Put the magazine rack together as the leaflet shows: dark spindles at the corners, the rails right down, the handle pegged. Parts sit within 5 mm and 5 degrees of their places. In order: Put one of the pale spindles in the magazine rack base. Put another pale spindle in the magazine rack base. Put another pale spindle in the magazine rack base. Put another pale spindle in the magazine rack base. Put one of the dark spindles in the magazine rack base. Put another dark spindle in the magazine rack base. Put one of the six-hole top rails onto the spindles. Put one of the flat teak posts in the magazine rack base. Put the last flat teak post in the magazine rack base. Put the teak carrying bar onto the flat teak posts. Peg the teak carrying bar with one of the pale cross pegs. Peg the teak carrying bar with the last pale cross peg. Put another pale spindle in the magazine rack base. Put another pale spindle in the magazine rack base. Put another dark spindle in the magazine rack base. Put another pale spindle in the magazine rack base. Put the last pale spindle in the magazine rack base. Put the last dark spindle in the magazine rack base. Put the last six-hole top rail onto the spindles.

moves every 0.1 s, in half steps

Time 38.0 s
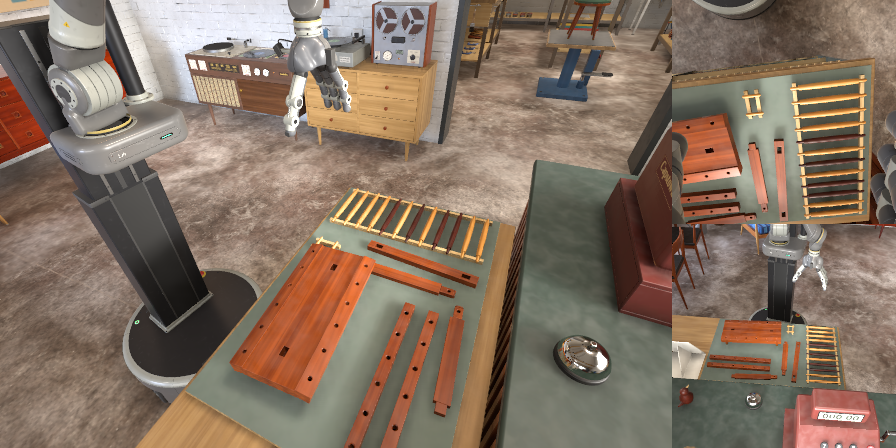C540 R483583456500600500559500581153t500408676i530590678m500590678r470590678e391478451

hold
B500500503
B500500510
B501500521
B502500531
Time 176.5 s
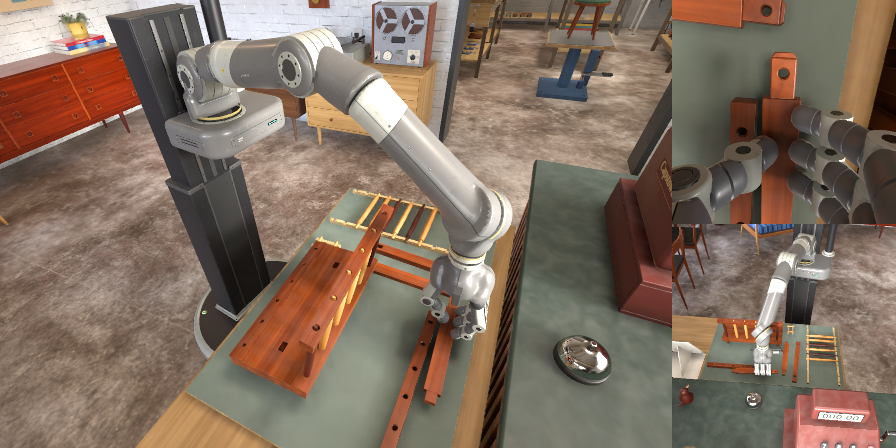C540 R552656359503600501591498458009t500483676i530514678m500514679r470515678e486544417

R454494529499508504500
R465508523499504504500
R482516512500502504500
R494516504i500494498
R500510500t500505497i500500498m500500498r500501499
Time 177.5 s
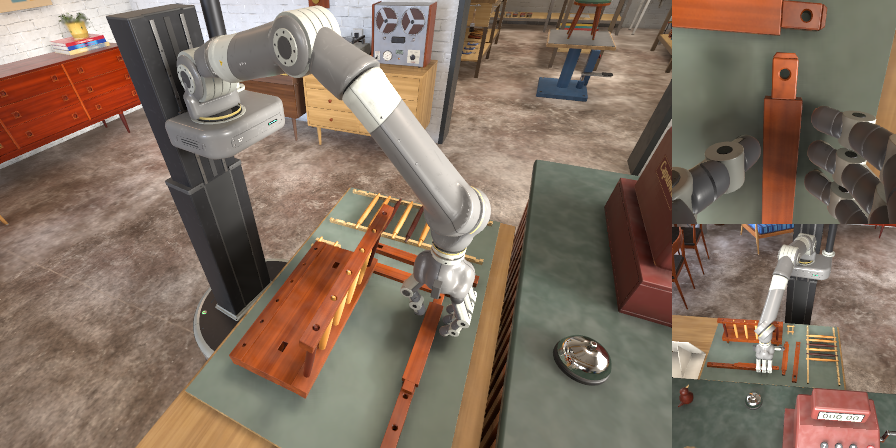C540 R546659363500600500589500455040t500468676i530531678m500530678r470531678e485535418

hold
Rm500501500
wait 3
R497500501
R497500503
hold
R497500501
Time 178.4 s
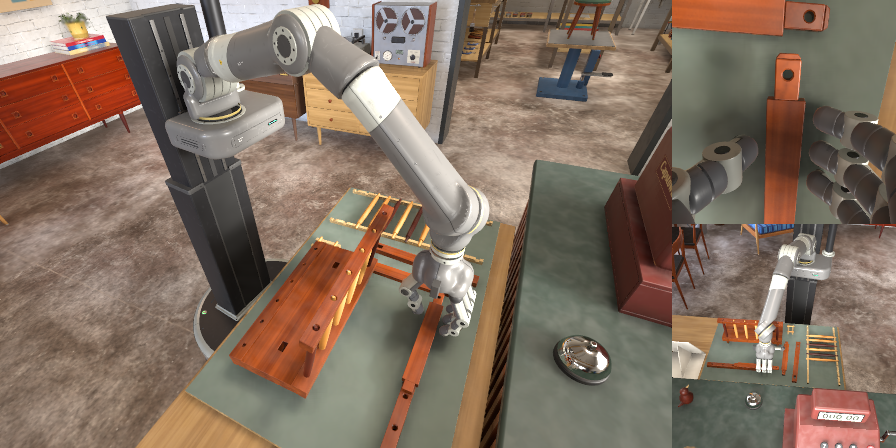C540 R545659363500600500589500455042t500466676i530532678m500531678r470532678e485535418

hold
hold
hold
R503508499
R503516499
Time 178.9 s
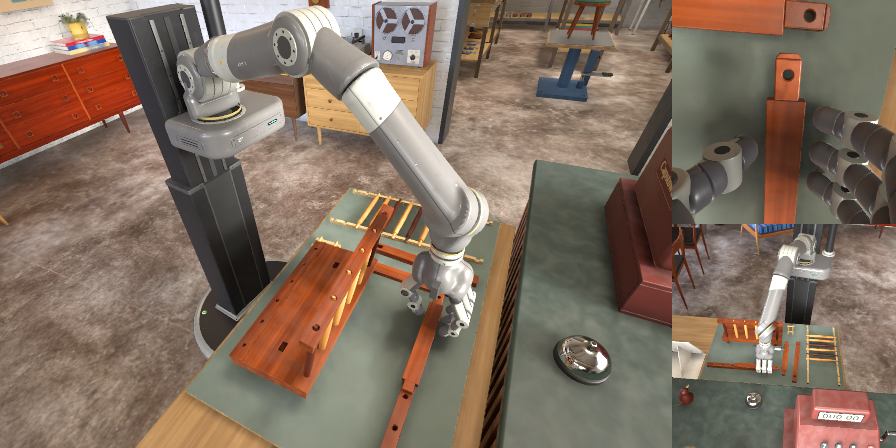C540 R546660363500600500589500455042t500466676i530532678m500531678r470532678e485535418

R500518500
R500514500t500505500i500495500m500496500r500495500
R500510500t500506500m500495500r500494500
Rt500506500i500495500m500495500r500494500
Rt500506500i500495500m500495500r500494500
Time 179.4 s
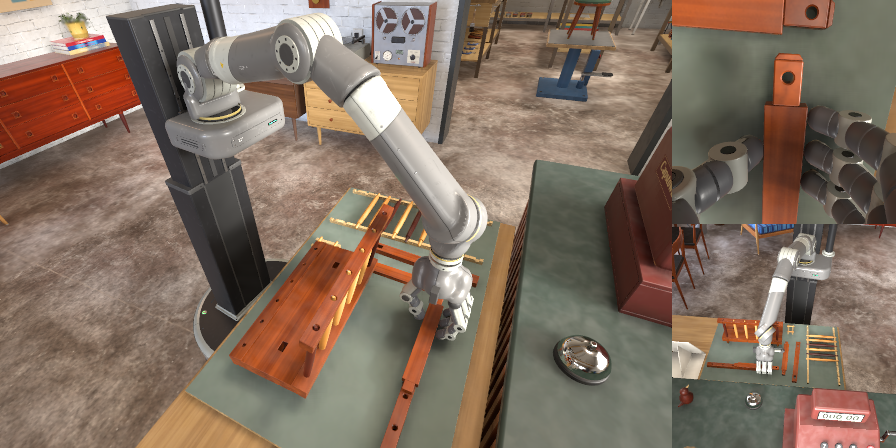C540 R546663363500600500589500455032t500472676i530527678m500527678r470526678e485538418

R500500500t500506500i500495500m500495500r500494500
Rt500501500i500495500m500495500r500499500
Rt500506498i500498499m500498499r500497498
Rt500515495i500494498m500495498r500492497
Rt500523491i500490496m500491497r500488496
Rt500524490i500488496m500489496r500487496
Ri500487496m500488496r500486496
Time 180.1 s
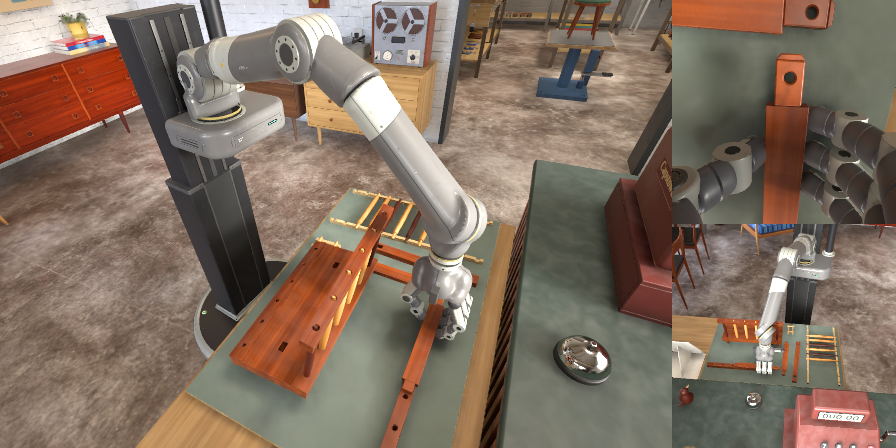C540 R546663363500600500589500455027t500475676i530525678m500524678r470524678e485538418

R500496500
R500484500
R499468497
R497446486501504496500
R494430472504508491500
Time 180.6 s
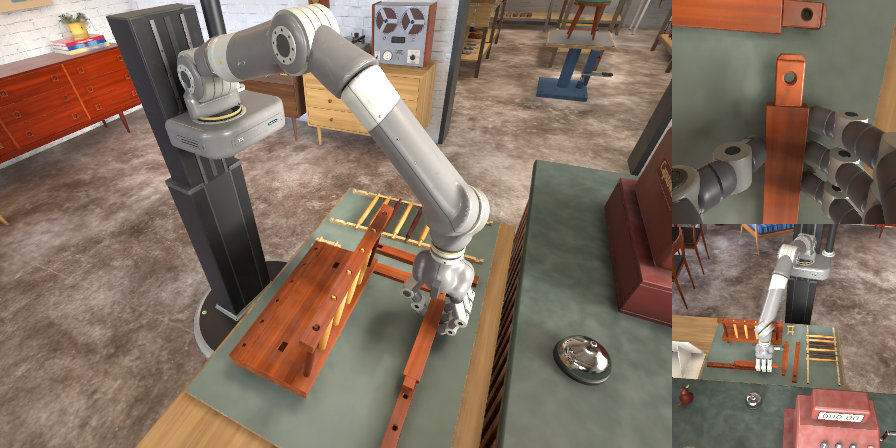C540 R546656362501600500589499454027t500475676i530524678m500524678r470524678e484533418

R486428454507514481500
R478432440510520474500
R473436436511522472500
R470436435512522470500
R466436433512520470500
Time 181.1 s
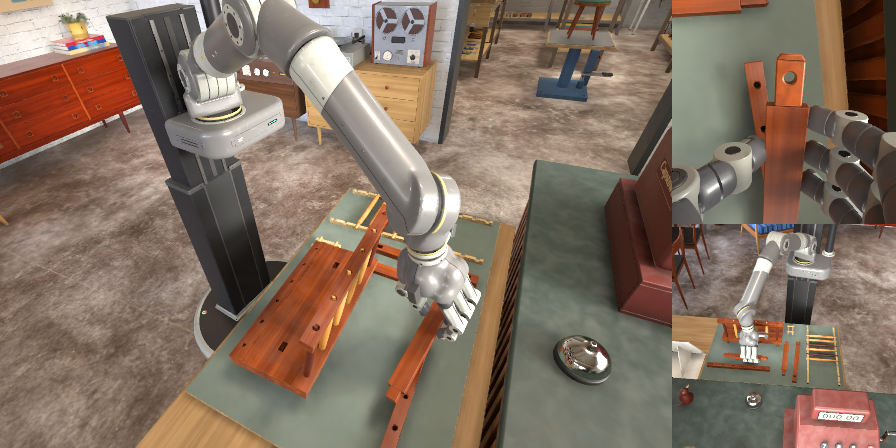C540 R540637347525597506577484438027t500475676i530524678m500524678r470524678e466523408

R458436432512520470500
R454434431512522470500
R449432433512522470500
R443434437509522471500
R438434439509522471500
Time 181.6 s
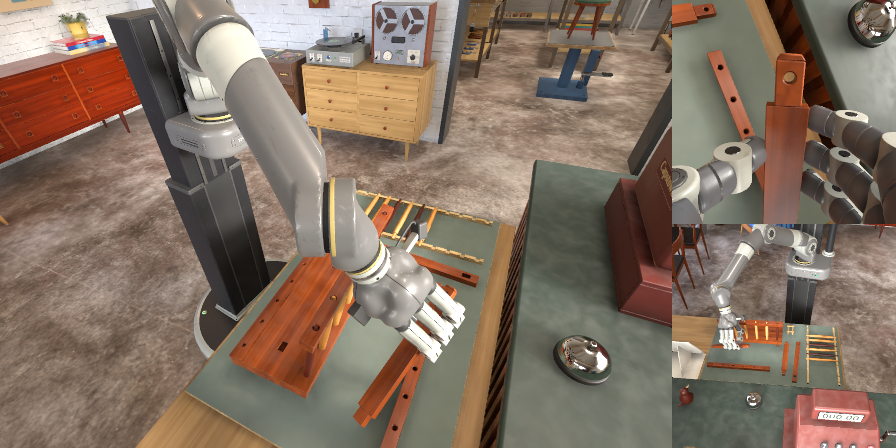C540 R528619328552585507557472422027t500475676i530524678m500524678r470524678e444518399

R436434445512520470500
R432436450512520470500
R427438457510522469500
R424440464510522469500
R424448475510520469500
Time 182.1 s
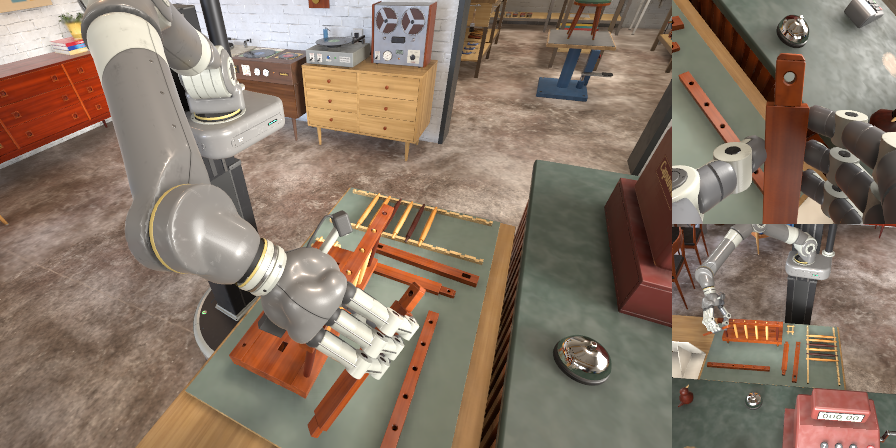C540 R508600315575566501530468410027t500475676i530524678m500524678r470524678e421513396

R423454483512520470500
R421460493511520472500
R423468504509522471500
R427476517510522469500
R429484524510520469500
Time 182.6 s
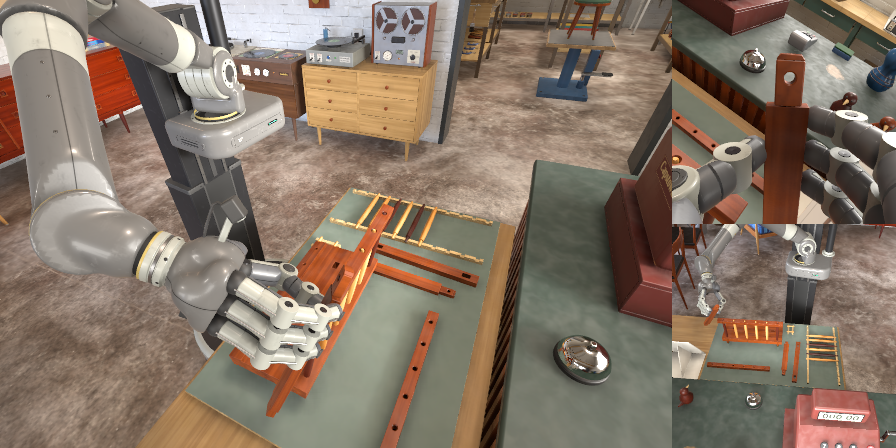C540 R487590314589544489502472404027t500475676i530524678m500524678r470524678e397508401

R433496534510520469500
R440506545510520469500
R445516554512520470500
R452526558511520472500
R461536562509520471500
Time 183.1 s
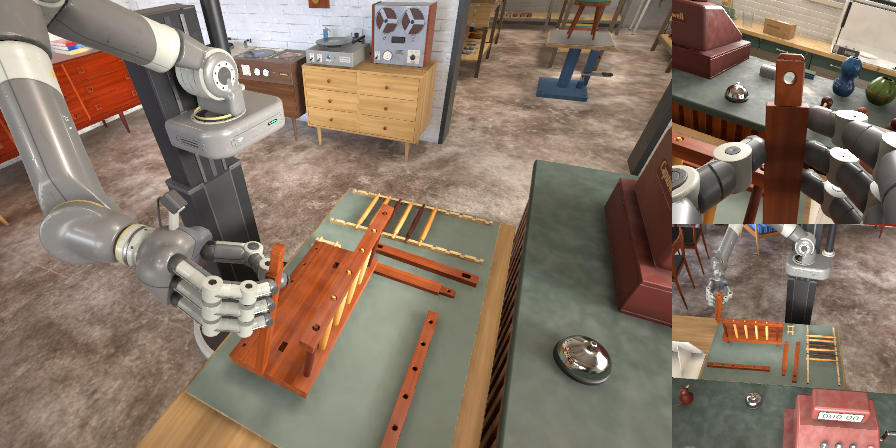C540 R471592326594520472475484404027t500475676i530524678m500524678r470524678e373510409

R469542563509520471500
R475550563509520471500e447552503
R482556562508516475500e479544488
R492550542506510485500e491538484
R496538520503504493500
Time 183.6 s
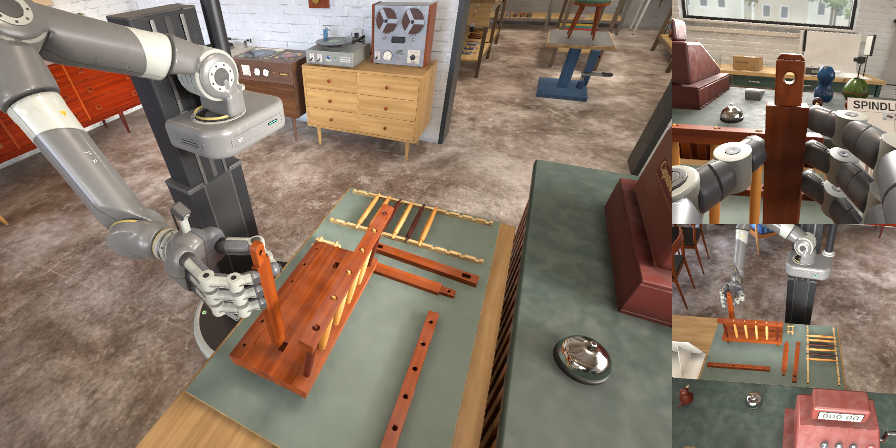C540 R465604342590501457457499410027t500475676i530524678m500524678r470524678e361523410

R497520507
hold
hold
R501508503499502502500
R501518503499506502500
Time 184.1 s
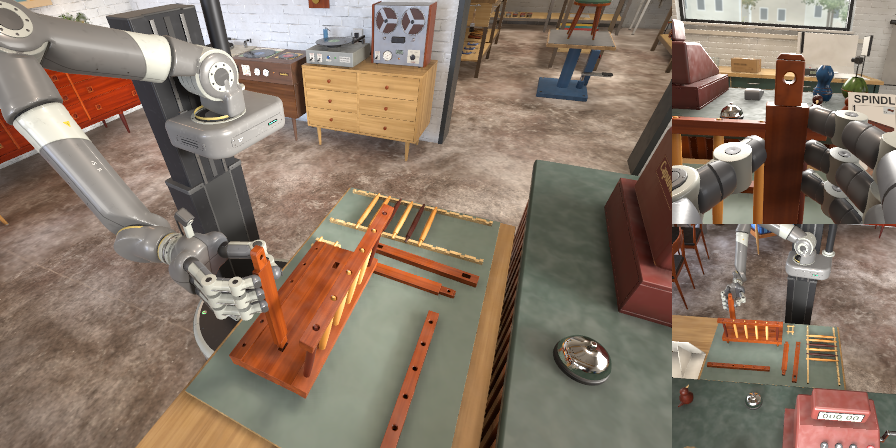C540 R464608343590500456456499410027t500475676i530524678m500524678r470524678e359526409

R502522501
R502524501
R502524501
R500520500
R499512502
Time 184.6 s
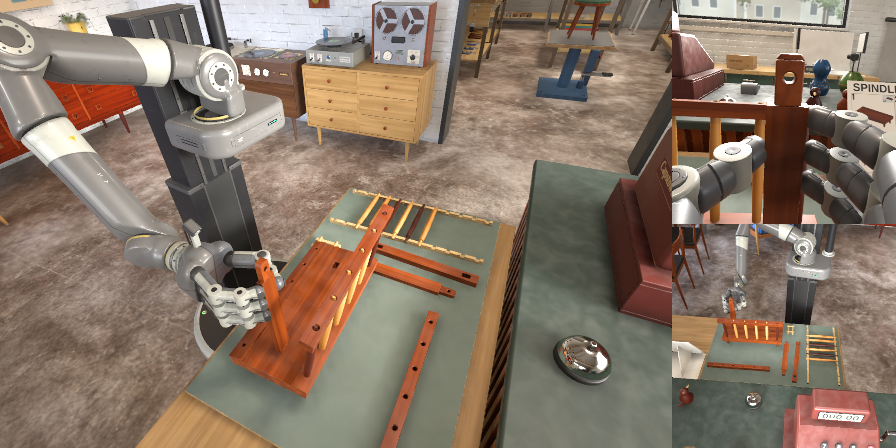C540 R464614343589500454454499411027t500475676i530524678m500524678r470524678e359532407

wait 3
Rt500511496i500493498m500494498r500493498
R500502500t500499500i500499500m500499500r500499500
Rt500499500i500502500m500501500r500501500
Rt500498500i500503500m500503500r500503500
Rt500497500i500504500m500504500r500504500
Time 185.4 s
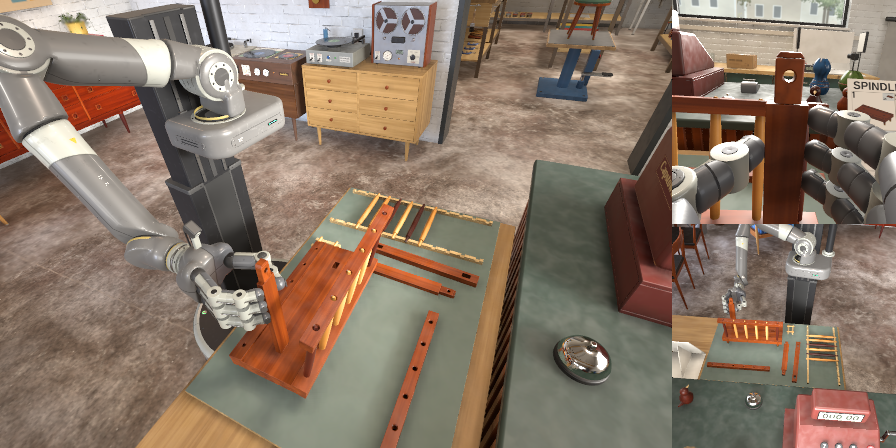C540 R464615343589500454454499411032t500472676i530527678m500527678r470527679e359532407

Rt500494500i500506500m500507500r500507500
R495500502t500494500m500505500
R486500508r500503500
R475498514e499484508
R467498517e509474505
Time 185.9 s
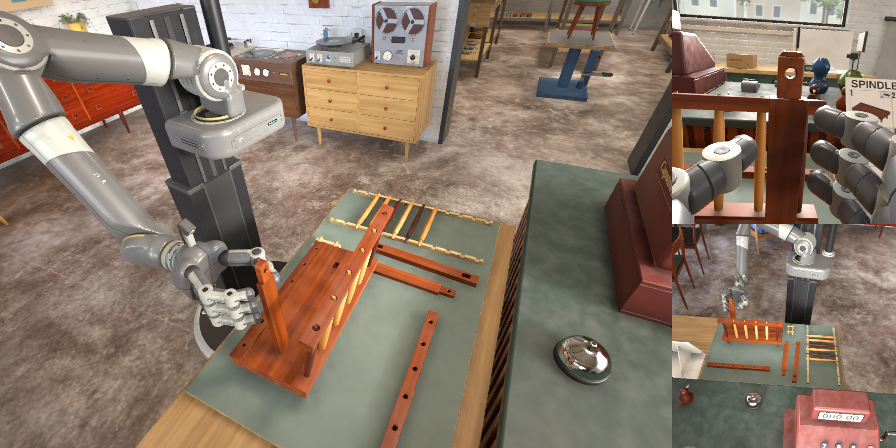C540 R460615345589500454454499411043t500466676i530532678m500532678r470532679e358531408

R473500513e510478502
R484500509500500500500e509486499
R492500503
hold
R500500500
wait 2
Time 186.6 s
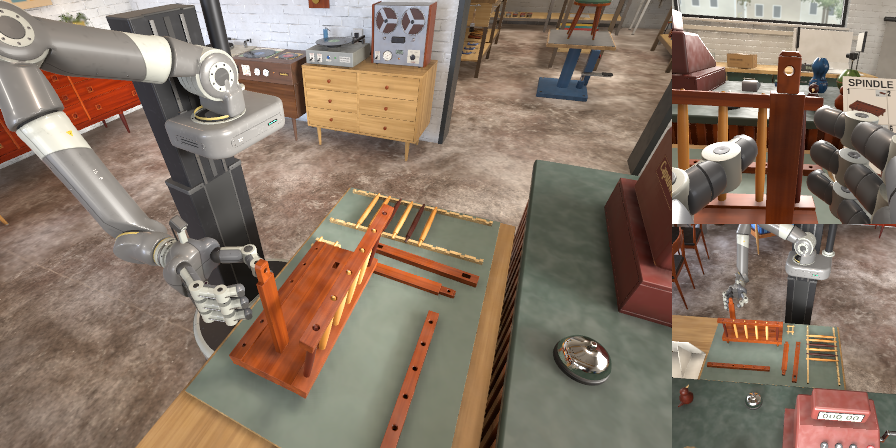C540 R457615347589500454454499411044t500466676i530532678m500532678r470532679e360527408

R500490500e500490500
R500474500e500472500
R500460500e502458501
R502452501e501452503
R502452501e501452503
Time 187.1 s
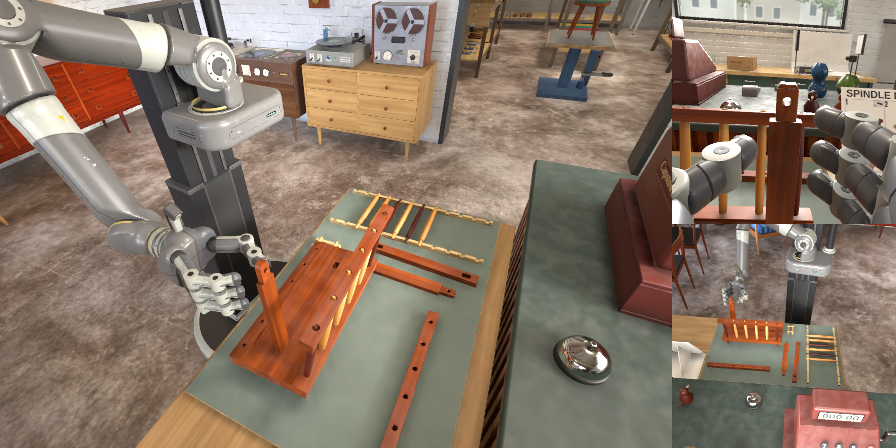C540 R457606347589500454454499411044t500466676i530532678m500532678r470532679e360519408

R500462500e500460500
R500476500e498476495
hold
hold
hold
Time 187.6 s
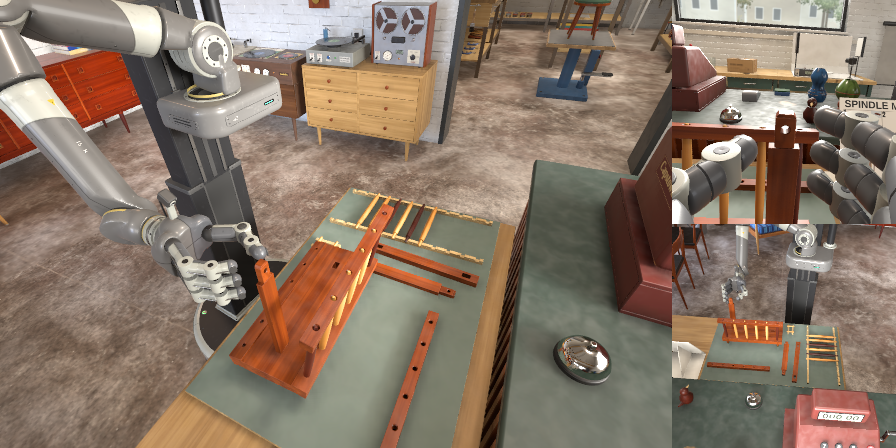C540 R457601347589500454454499411044t500466676i530532678m500532678r470532679e360513408

hold
hold
R498484499
R501466496500500504500
R507444488499496513500
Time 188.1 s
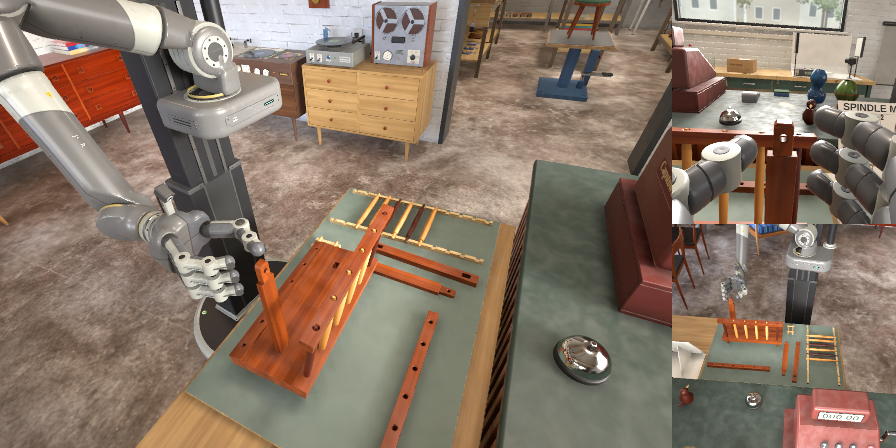C540 R457597346589502454454499411044t500466676i530532678m500532678r470532679e361509409

R517428479500494522500
R531434476501492530500
R549452478503490536500t500501500i500499500r500499500
R569472484505490536500m500499500
R585486490506492534500
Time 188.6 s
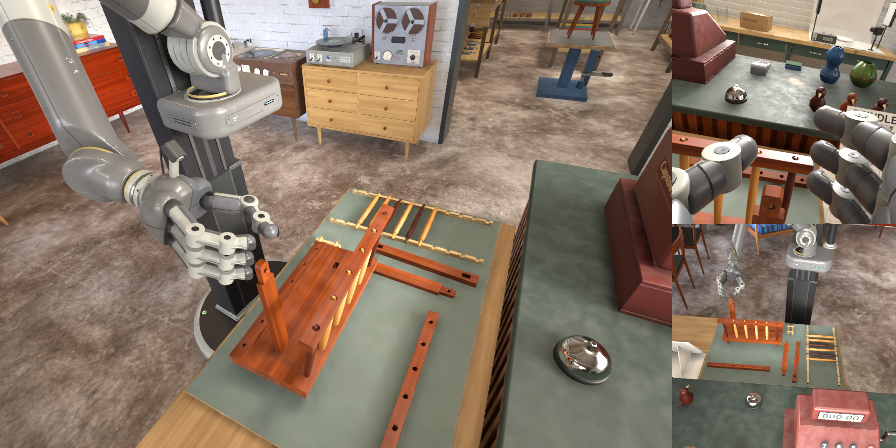C540 R468583341588528462464489407043t500466676i530532678m500532678r470532679e384482416

R597500499507492533500e586458512
R604510508509494531500e581472506
R605520517510496530500
R603526523509496527500
R599532526508498523500
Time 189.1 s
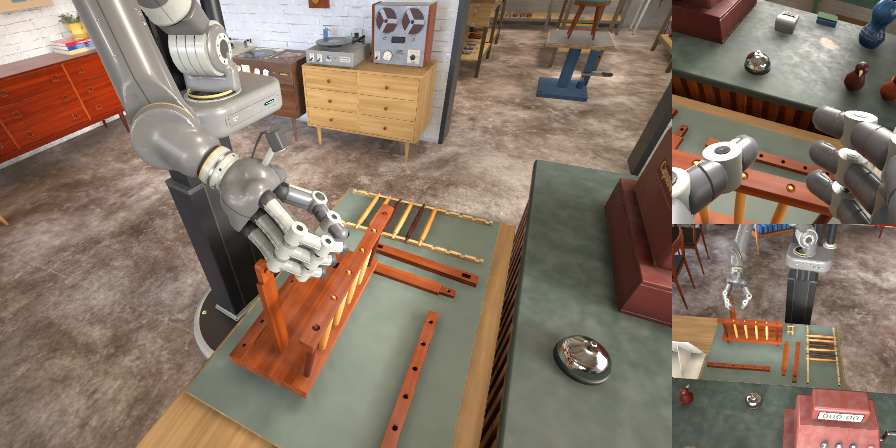C540 R496588344579555472474489404042t500467676i530531678m500531678r470531679e406475417

R596536529508500523500
R595540532510500523500
R592540534511500521500
R581538534510500519500e574512499
R567536532508502518500e573510505
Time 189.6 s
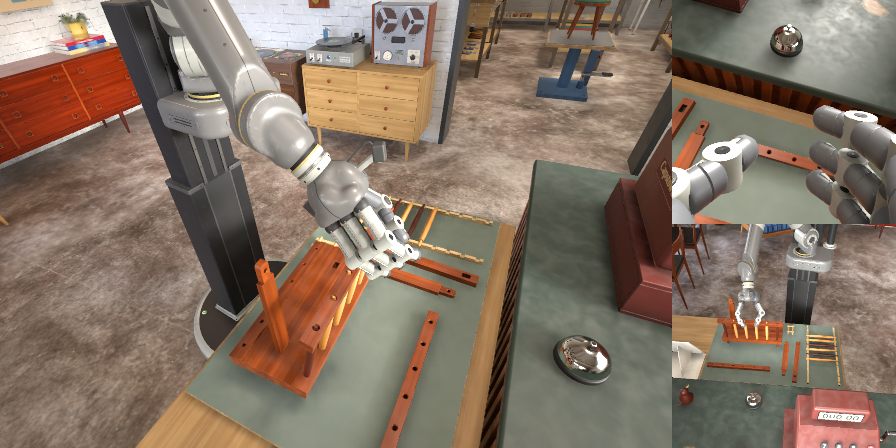C540 R522599353567571479476493403042t500467676i530531678m500531678r470531679e428478415

R562536533509504516500e585508514
R565540536509504516500e593512521
R565544536508504518500e597516527
R561544537510506519500e600520535
R558544540510506519500e600522541
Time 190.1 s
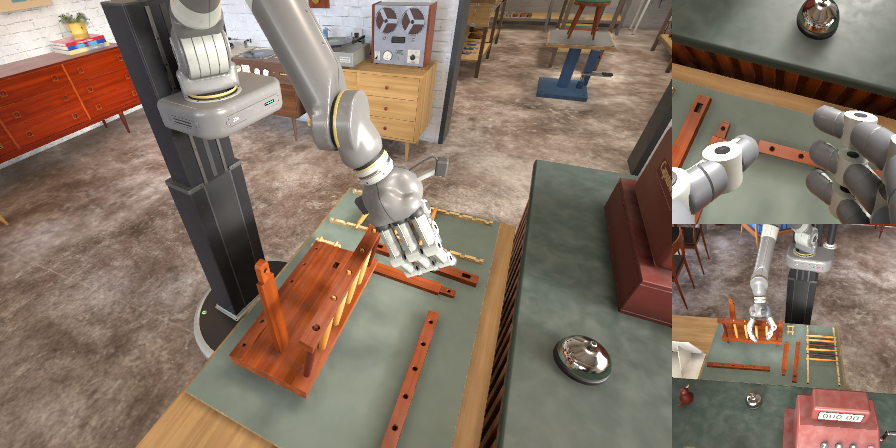C540 R539611362554583484474498404042t500467676i530531678m500531678r470531679e453482420

R555548545509506521500e598528545
R554554549510508523500e599536549
R551560552511510526500e598546551
R544566558513512528500e599556555
R534570561514514531500e596566561
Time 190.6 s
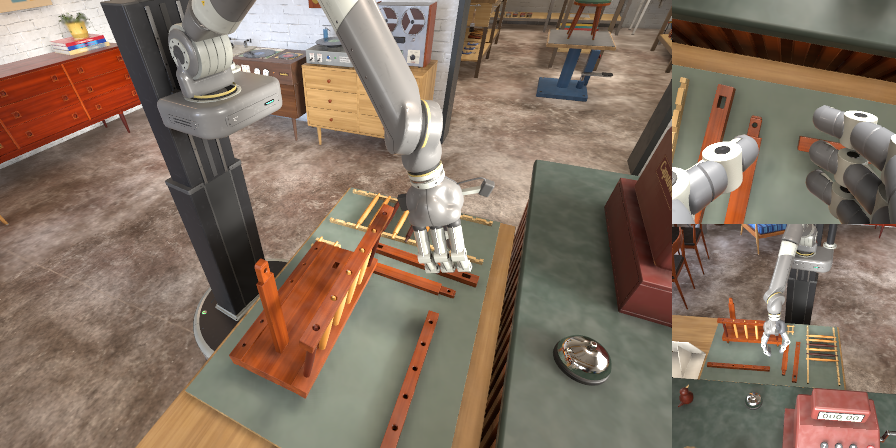C540 R553628376532594491466502406042t500467676i530531678m500531678r470531679e480494433

R518570559511514532500e586570561
R502566556511514532500e570568553
R479568554510514530500e551560539
R458570552507512526500
R441566546504506517500
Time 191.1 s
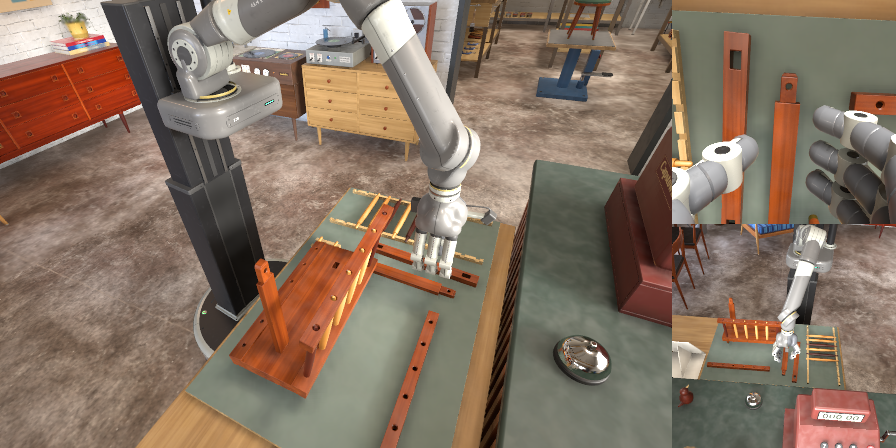C540 R550647392503600499454500411042t500467676i530531678m500531678r470531679e498511446

R435554535502502507500
R447540520
R469526509
R486514503
hold
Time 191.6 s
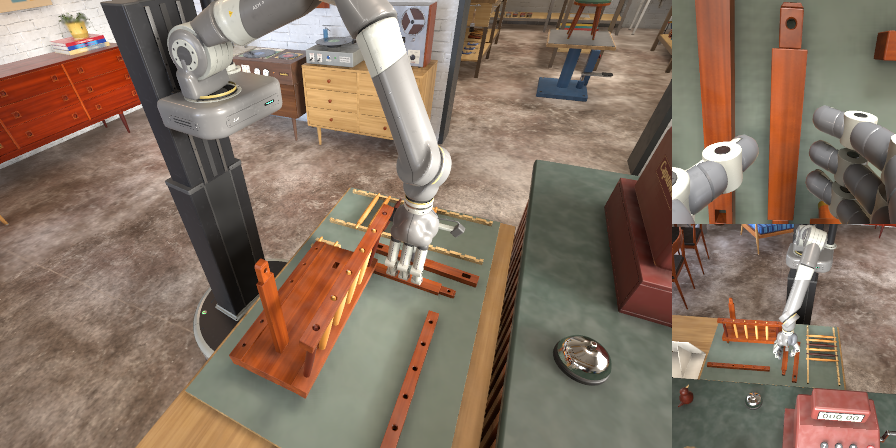C540 R539657398500600499453499412042t500467676i530531678m500531678r470531679e498512445

hold
R499510502
R499522502
R500532500
R501534498
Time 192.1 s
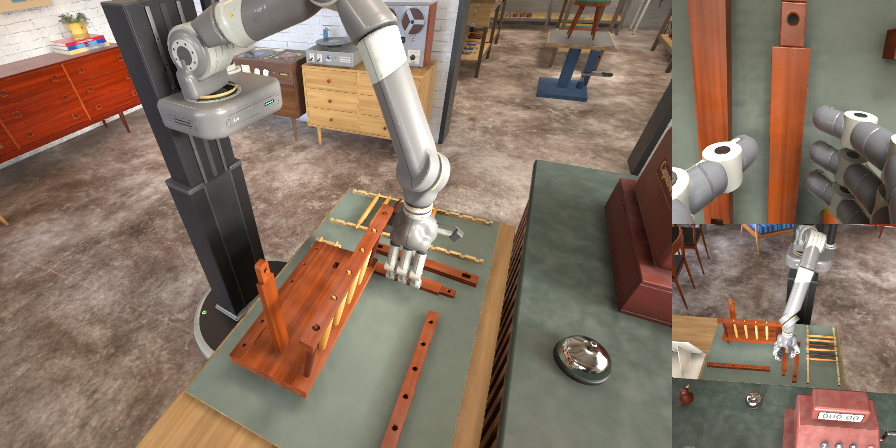C540 R538662398500600500453499412042t500467676i530531678m500531678r470531679e499515444

R500528500
R502518501
R502508505
R503502508
R505498510
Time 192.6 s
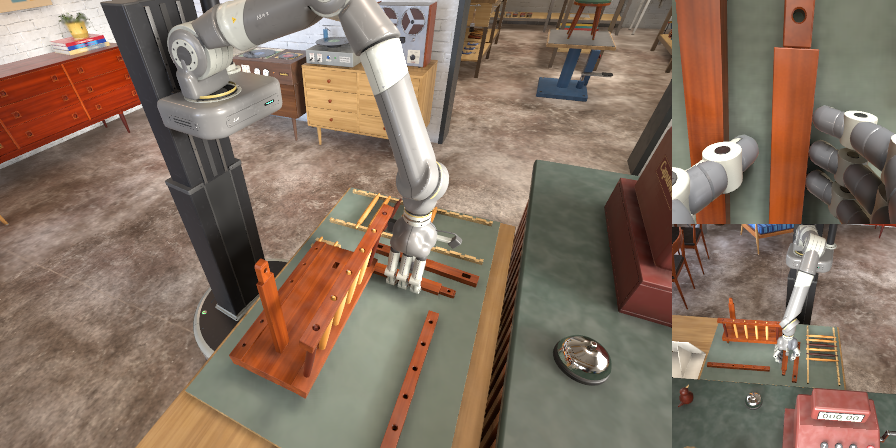C540 R539666399500600500453499412042t500467676i530531678m500531678r470531679e500518444

R505498508
R503496503
R499494497
R497494497
hold
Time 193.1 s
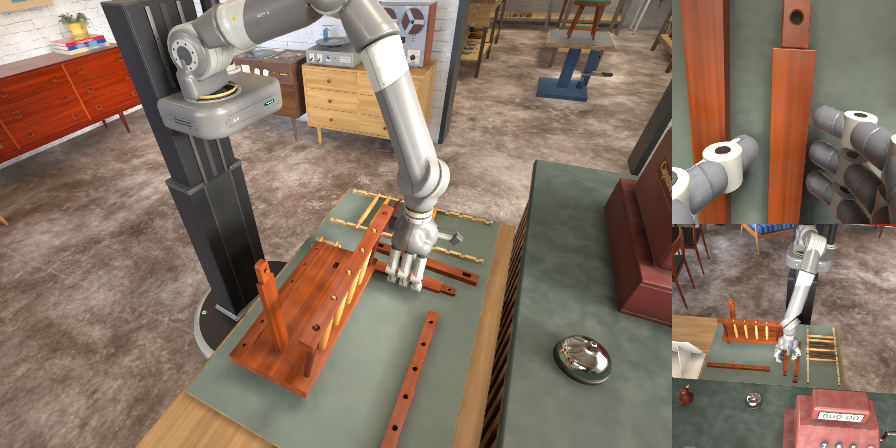C540 R539665399500600499453499412042t500467676i530531678m500531678r470531679e500517445

hold
hold
R500488506501500498500
R503474514500500496500t500504500i500495500m500496500r500494500
R510456530498498489500t500511500i500488500m500488500r500488500
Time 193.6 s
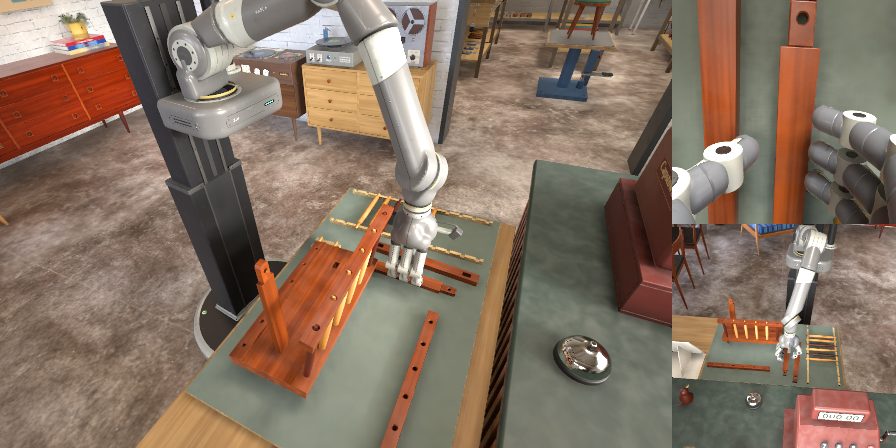C540 R540661402503600499453501412038t500469676i530529678m500529678r470528679e499514445

R518446541498498484500t500503499i500498499m500498500r500497499
R522448521498498489500t500502500i500497499m500498500r500496499
R518460492t500502500i500499500m500499500
R502480468502502505500t500505499i500496499m500496499r500496499
R481500456503502514500t500503500i500498500m500497500r500497500
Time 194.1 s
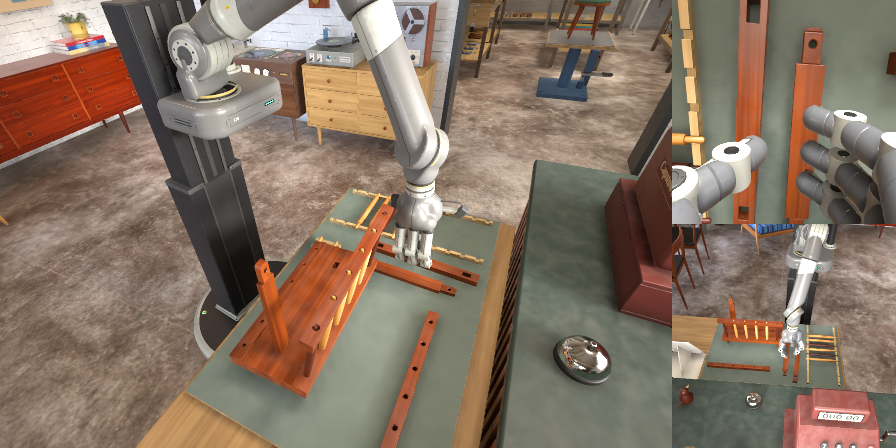C540 R543651402506600499453502412025t500475675i530523678m500523678r470522678e495504448

R473512466503502514500t500501500i500500501m500499500r500501500
R477514482503502510500t500503499i500499500m500498500r500499500
R487510495t500502500i500497500m500497500r500498500
Ri500498500m500499500r500499500
Rt500505499i500497499m500498499r500498499
Rt500500501i500499500m500499500r500500501
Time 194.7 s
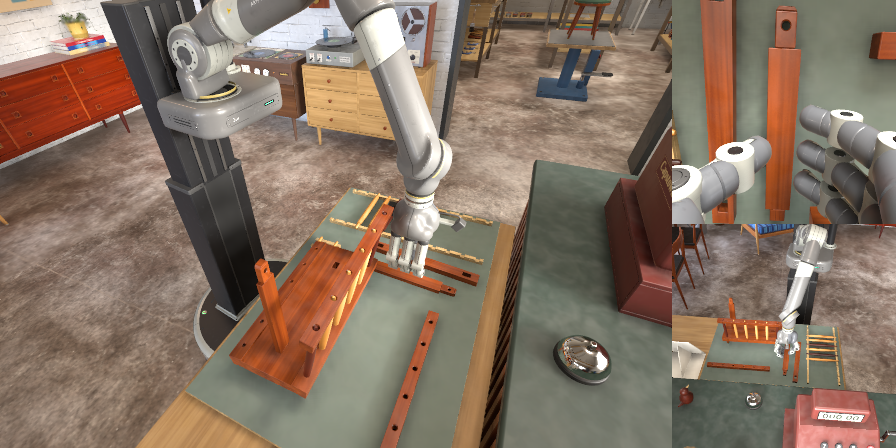C540 R539653398500600500453500412018t500479675i530520678m500520677r470520677e496509446

R500502500t500500501r500500501
R500512500t500501500i500499500m500499500r500499500
R500526500t500499500i500501500m500501500r500499500
R500538500499500502500t500500501i500499500m500500501
R500542500t500499500
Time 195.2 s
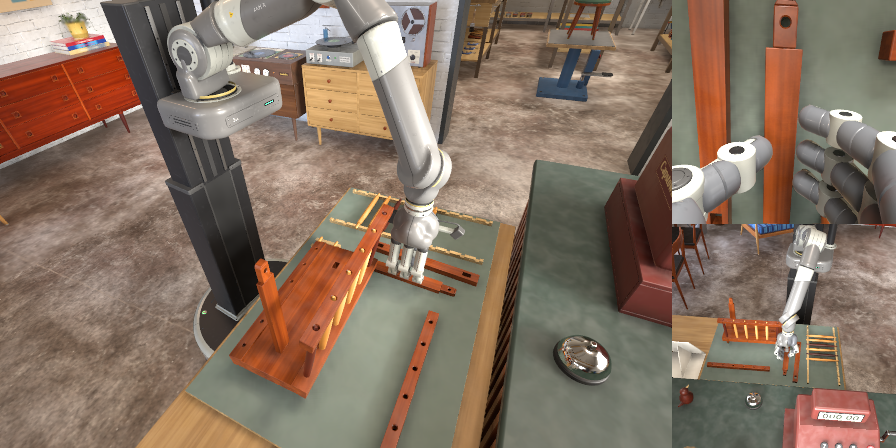C540 R539660398499600500453500412020t500478676i530520678m500520678r470519678e498513445

R499534502m500499500
R498522499t500505500i500497501m500495500r500496500
R498514499i500496500m500494499r500495500
R500508500i500495500m500494500r500495500
R500508500t500505500i500494500m500494500r500495500
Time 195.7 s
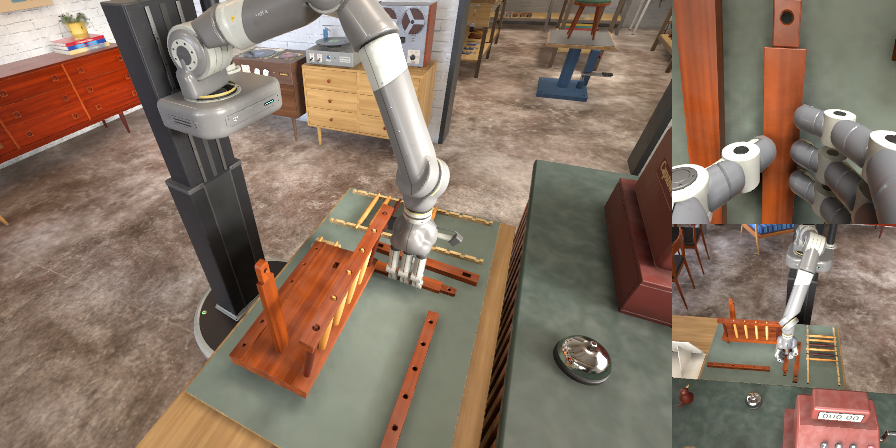C540 R539664398500600500453500412011t500482676i530515678m500515678r470516678e499517444

R500510500t500505500i500495500m500495500r500494500
Rt500505500i500494500m500494500r500494500
Rt500501499i500494499m500499499r500498499
Rt500504498i500497498m500497498r500497498
Rt500508497i500496498m500496498r500495498
Rt500512496i500494498m500494498r500494498
Ri500494498
R499510502
R499500502
